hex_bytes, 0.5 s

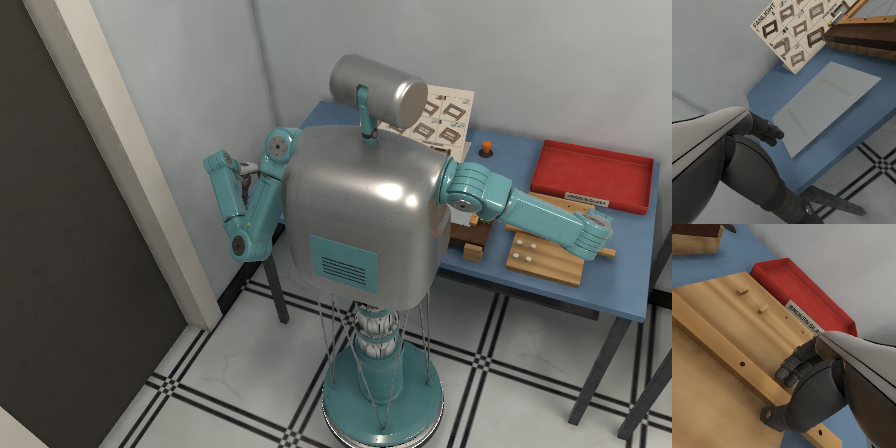R 644 1362 1173, -4 100 2, 42 0 91, 37, tips 15 21 125, 21 72 125, 4 73 125. L -388 1205 1349, 0 100 0, -43 0 -90, 96, tips 15 12 123, 21 -106 124, 4 -106 125. Base. Camera 1401, -7 72 69, 100 9 0

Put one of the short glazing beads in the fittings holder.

8FA7D654D8087E35B99E7800800800800800800800800800800800800800800800000800800800800800800800800800800800800
